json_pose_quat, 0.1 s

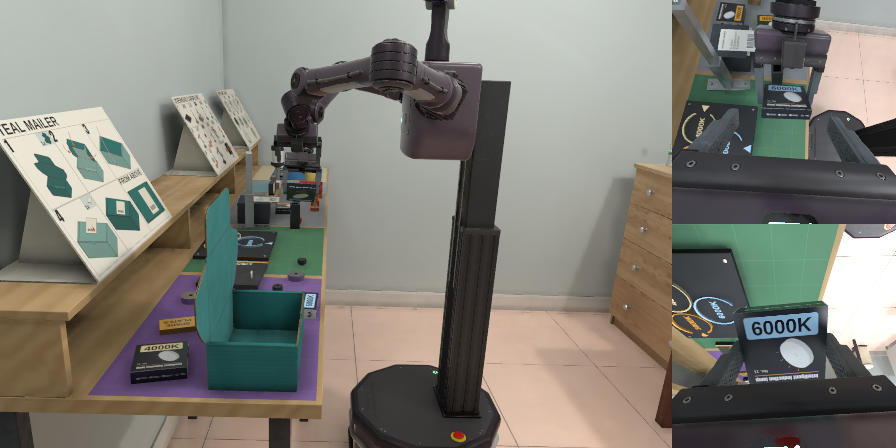R 445 -4 155, 0 58 -82, -100 -6 -4, 88. L 450 77 270, 0 -67 -74, -100 0 0, 102. Base. Camera 370 1581 504, -2 -96 -28, -100 1 3
{"right": {"position": [0.445, -0.004, 0.155], "rotation": [0.220, -0.698, 0.649, 0.207], "gripper": 0.088}, "left": {"position": [0.450, 0.077, 0.270], "rotation": [0.254, 0.661, -0.660, 0.251], "gripper": 0.102}, "base": [0.000, 0.000, 0.000]}

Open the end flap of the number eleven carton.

{"right": {"position": [0.447, -0.006, 0.171], "rotation": [0.271, -0.658, 0.648, 0.271], "gripper": 0.083}, "left": {"position": [0.450, 0.056, 0.246], "rotation": [0.254, 0.661, -0.659, 0.253]}}
